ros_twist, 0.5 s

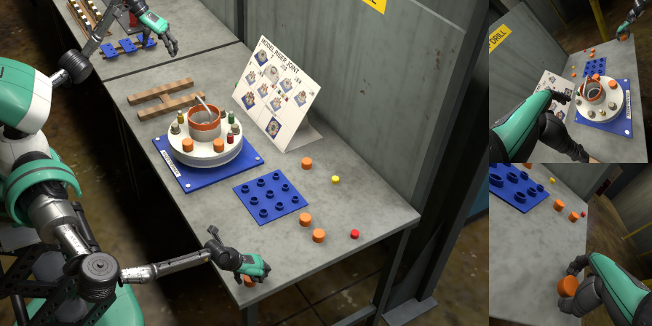R 513 -523 841, 0 -1 -100, 99 -16 0, 51, tips 15 13 124, 24 80 125, 7 80 125, -10 40 66, -21 39 60. L 577 249 1209, 0 1 -100, -65 76 1, 96, tips 15 12 123, 23 -106 124, 7 -106 125, -10 -40 66, -22 -39 60. Base. Camera 60 -1308 2220, 35 63 -70, 87 -49 -1

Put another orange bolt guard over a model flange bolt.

right_twist: {linear: {x: 0.000, y: 0.000, z: -0.003}, angular: {x: 0.00, y: 0.00, z: 0.00}}
right_gripper: {position: 0.017}
right_thumb: {thumb_x: 0.003, thumb_y: 0.049, thumb_z: -0.009}
right_index: {index_x: -0.002, index_y: -0.029, index_z: -0.004}
right_middle: {middle_x: -0.002, middle_y: -0.028, middle_z: -0.005}
right_ring: {ring_x: 0.000, ring_y: 0.000, ring_z: -0.005}
right_little: {little_x: -0.001, little_y: 0.000, little_z: -0.004}
left_twist: {linear: {x: 0.000, y: 0.000, z: 0.000}, angular: {x: 0.00, y: 0.00, z: 0.00}}
left_gripper: {position: 0.096}
left_thumb: {thumb_x: 0.000, thumb_y: 0.000, thumb_z: 0.000}
left_index: {index_x: 0.000, index_y: 0.000, index_z: 0.000}
left_middle: {middle_x: 0.000, middle_y: 0.000, middle_z: 0.000}
left_ring: {ring_x: 0.000, ring_y: 0.000, ring_z: 0.000}
left_little: {little_x: 0.000, little_y: 0.000, little_z: 0.000}
cmd_vel: {linear: {x: 0.000, y: 0.000}, angular: {z: 0.000}}
